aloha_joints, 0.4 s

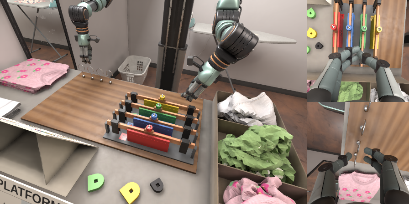R joints -15 40 106 38 -87 -5, 351 -403 967, 0 0 -100, 96 27 0, 28, tips 0 -23 146, 12 22 147, -12 22 147. L joints 33 5 67 29 -100 2, 590 181 1045, 0 -42 -91, -100 0 0, 0, tips 0 6 144, 12 -3 146, -12 -3 146. Torso joints 937. Base. Camera 1077 178 1397, -74 -18 -64, -29 95 6
[0.574, 0.088, 1.172, 0.514, -1.738, 0.042, 0.00, 0.000, 0.006, 0.144, 0.012, -0.003, 0.146, -0.012, -0.003, 0.146, -0.265, 0.690, 1.853, 0.663, -1.521, -0.096, 0.22, 0.000, -0.023, 0.146, 0.012, 0.022, 0.147, -0.012, 0.022, 0.147, 0.937, 0.000, 0.000, 0.000]

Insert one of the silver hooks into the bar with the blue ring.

[0.573, 0.089, 1.172, 0.516, -1.738, 0.041, 0.00, 0.000, 0.005, 0.144, 0.012, -0.002, 0.146, -0.012, -0.002, 0.146, -0.260, 0.657, 1.820, 0.633, -1.507, -0.123, 0.22, 0.000, -0.023, 0.146, 0.012, 0.022, 0.147, -0.012, 0.022, 0.147, 0.937, 0.000, 0.000, 0.000]
